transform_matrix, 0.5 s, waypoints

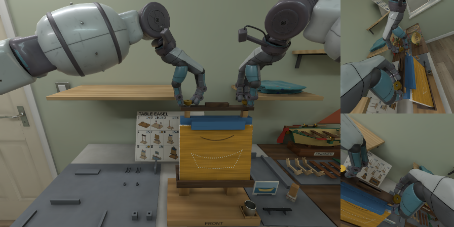R 756 -259 1254, 0 -3 -100, 100 -8 0, 37, tips 21 30 153, 33 87 155, 9 87 154. L 757 -59 1251, 2 1 -100, -44 90 0, 34, tips 21 -31 153, 34 -86 154, 9 -85 155. Base. Head 0 20. Camera 241 0 1389, 94 0 -34, 0 -100 0
right matrix: 0.078 0.997 -0.003 0.756 0.996 -0.079 -0.031 -0.259 -0.031 -0.001 -1.000 1.254; gripper: 0.037; thumb: 0.021 0.030 0.153; index: 0.033 0.087 0.155; middle: 0.009 0.087 0.154
left matrix: -0.897 -0.442 0.019 0.757 -0.442 0.897 0.010 -0.059 -0.021 0.000 -1.000 1.251; gripper: 0.034; thumb: 0.021 -0.031 0.153; index: 0.034 -0.086 0.154; middle: 0.009 -0.085 0.155
base: 0.000 0.000 0.000
head: 0.001 0.350

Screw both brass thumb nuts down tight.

right matrix: -0.725 0.689 0.004 0.758 0.689 0.725 -0.018 -0.260 -0.015 -0.010 -1.000 1.254; gripper: 0.035; index: 0.033 0.085 0.154; middle: 0.009 0.086 0.154
left matrix: -0.226 -0.974 0.023 0.757 -0.974 0.226 0.002 -0.059 -0.007 -0.022 -1.000 1.251; gripper: 0.035; thumb: 0.022 -0.031 0.153; index: 0.033 -0.086 0.154
head: -0.002 0.351
